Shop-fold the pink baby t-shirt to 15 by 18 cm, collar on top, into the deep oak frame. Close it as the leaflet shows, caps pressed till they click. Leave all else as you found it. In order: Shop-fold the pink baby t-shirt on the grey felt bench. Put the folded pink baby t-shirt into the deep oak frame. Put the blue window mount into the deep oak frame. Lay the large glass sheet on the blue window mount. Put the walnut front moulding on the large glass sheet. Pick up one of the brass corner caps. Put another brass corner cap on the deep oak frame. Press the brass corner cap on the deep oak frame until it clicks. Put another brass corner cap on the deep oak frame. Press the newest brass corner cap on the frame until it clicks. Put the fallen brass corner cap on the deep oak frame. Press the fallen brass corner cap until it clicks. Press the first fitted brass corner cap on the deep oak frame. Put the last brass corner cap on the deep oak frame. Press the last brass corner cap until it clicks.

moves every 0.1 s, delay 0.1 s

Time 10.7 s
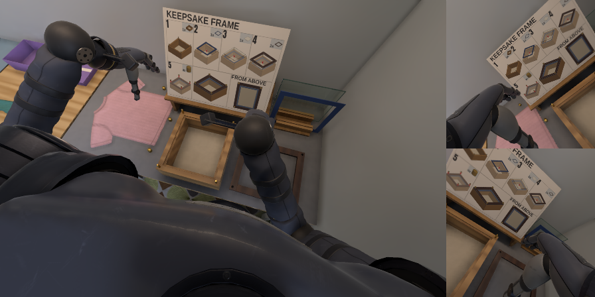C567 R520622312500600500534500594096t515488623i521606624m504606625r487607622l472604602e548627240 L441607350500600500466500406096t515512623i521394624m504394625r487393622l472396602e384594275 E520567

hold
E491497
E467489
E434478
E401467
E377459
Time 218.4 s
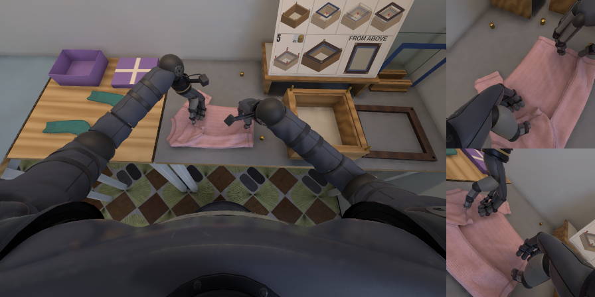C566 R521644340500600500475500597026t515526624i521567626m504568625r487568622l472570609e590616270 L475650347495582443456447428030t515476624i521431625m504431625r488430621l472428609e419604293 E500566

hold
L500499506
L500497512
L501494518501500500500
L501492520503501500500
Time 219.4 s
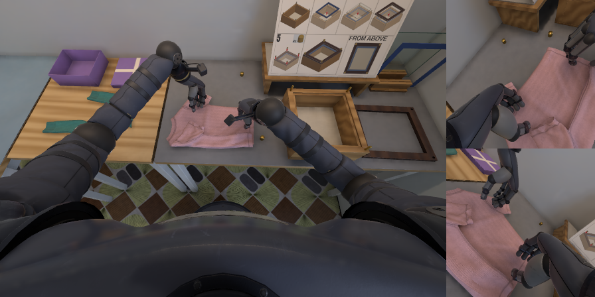C566 R521644340500600500475500597026t515526624i521567626m504568625r487568622l472570609e590616270 L475643358495589456452459423030t515476624i521431625m504431625r488430621l472428609e419600297 E500566

L500490504509502499500
L500493503506502499500
L500496502504501499500
L500498502
hold
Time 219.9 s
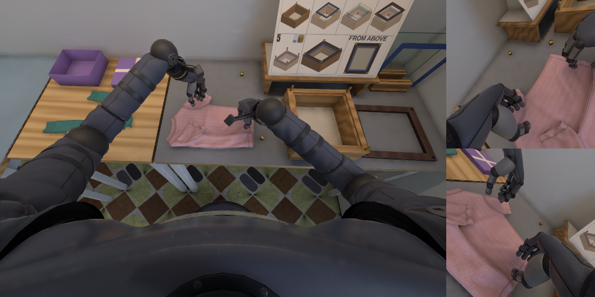C566 R521644340500600500475500597026t515526624i521567626m504568625r487568622l472570609e590616270 L475639360496595470447472420030t515476624i521431625m504431625r488430621l472428609e416601294 E500566

hold
hold
R500500504500502500500t500503500i500498500m500499500r500498500l500498500 L500501503502501499500t500498500r500503500l500503500
R501501509500504500500t500507498i500495499m500498499 L500502507504502499500t500494499i500503500m500502500
R501501514500505500500t500502500i500498500m500499500 L500505512506502499500t500499500i500501500m500501500l500502500
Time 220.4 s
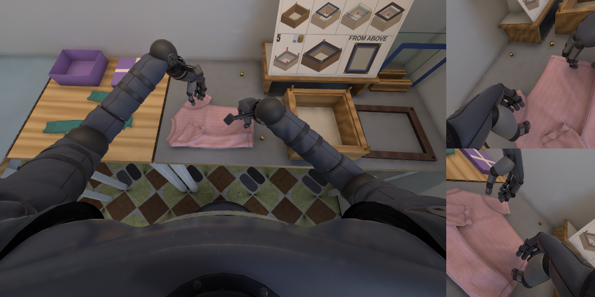C566 R521644341500600500477500597024t515528624i521566626m504567625r487567622l472569609e590616270 L475639362496596472446474420029t515475624i521431625m504431625r488431621l472429609e416601295 E500566

R501502518500507500500m500499500e493499510 L500506515507502499500t500494499i500503499m500502499
R502503522500508500500 L500507518508502499500t500500501i500501500m500501500
R503503524501509500500i500501500m500499500 L500508520510503498500t500495499i500503500m500501500
R502502525501509500500 L501508520510503498500t500502501i500499501
R502502524500509500500 L501508519510503498500
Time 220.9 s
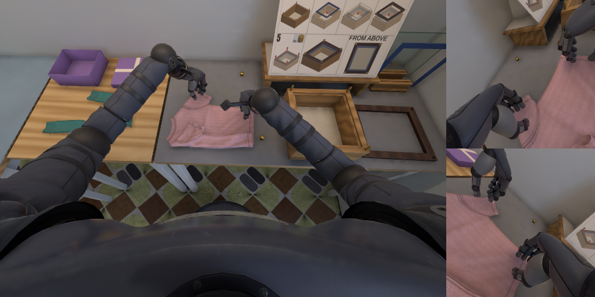C567 R522645352500600500491500600022t515529624i521565626m504566625r487566622l472568609e585616275 L475643372498599486442488419021t515470624i521435625m504433625r488433621l472431609e417601294 E500566

R501502521500508500500 L501506517509502498500
R501502516500506500500 L500505514507502499500
R501501511501504500500 L500504509505501500500t500501500
R501500507501503500500 L500502506503501500500
L501501503502501499500
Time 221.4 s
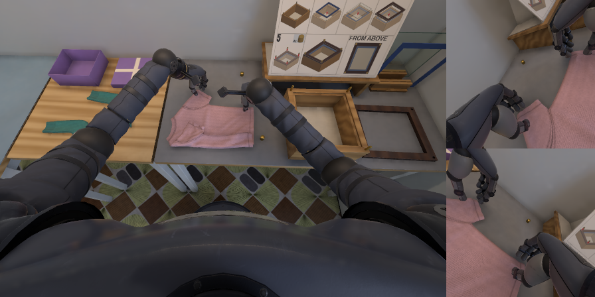C567 R523646361500600500502500600022t515529624i521565625m504565625r487566622l472568609e579615280 L476646380499600499439499421025t515473625i521433626m504433625r488433621l472431609e419602294 E500566

L500500501
R500500500
hold
R500501500
R500503500 L500503500
R500506499 L501506500
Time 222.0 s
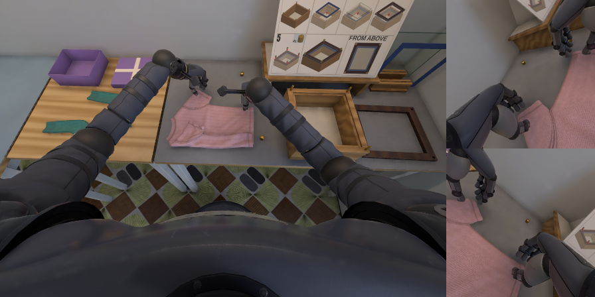C566 R523646361500600500503500600022t515529624i521565625m504565625r487566622l472568609e578615281 L476646380500600500439500421025t515473625i521433626m504433625r488433621l472431609e419602294 E500566

R500508499 L501508500
R500509500 L501508500
R500508500 L501508500
R500508499 L501508501
R500508499 L500508501
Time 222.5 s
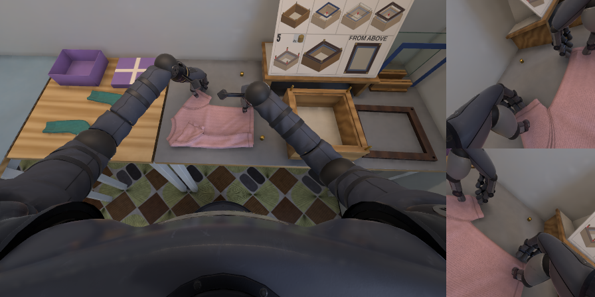C566 R523650361500600500503500600022t515529624i521565625m504565625r487566622l472568609e578616279 L476650380500600500439500421025t515473625i521433626m504433625r488433621l472431609e420603294 E500566

R500507499 L500507500
R500504500 L500504500
hold
hold
hold
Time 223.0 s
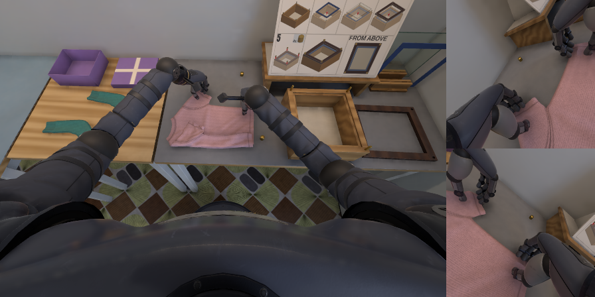C566 R522653361500600500503500600022t515529624i521565625m504565625r487566622l472568609e578617278 L476653381500600500439500421025t515473624i521433626m504433625r488433621l472431609e421604294 E500566

R500500500 L500501500
R500502500 L500502500
R500503500 L500503500
R500502500
L500501499
hold
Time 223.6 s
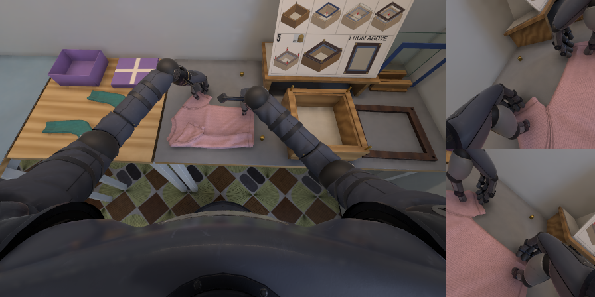C566 R522654361500600500503500600022t515529624i521565625m504565625r487566622l472568609e577617278 L476654381500600500439500421025t515473624i521433626m504433625r488433621l472431609e421604294 E500566

Rt500499500
hold
hold
L500501500
R500501500
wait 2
Rt500504500i500495500m500496500r500496500l500496500 Lt500495500i500505500m500503500r500503500l500504500
Rm500495500r500495500l500495500 Li500506500m500504500r500504500l500505500
Rt500505500i500494500m500495500r500495500l501495500 Lt500495500i500506500m500504500r500504500l500505500
Rt500504500i500494500m500495500r500495500l501495500 Lt500495500i500506500m500504501r500504500l500506500
